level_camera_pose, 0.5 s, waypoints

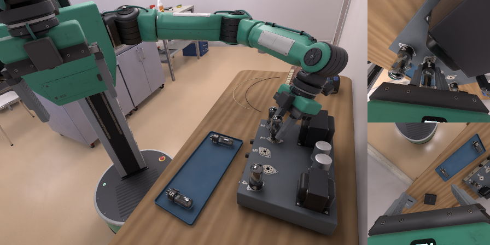R -218 153 305, 0 100 0, 92 0 40, 110. L 195 409 437, -45 89 -8, 19 0 -98, 31. Camera 506, -11 60 79, 98 18 0
R446538326500600500592500540110 L549602359455589492519500402031

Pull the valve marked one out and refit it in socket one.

R445538326500600500592500540110 L549605359455589492519500402021
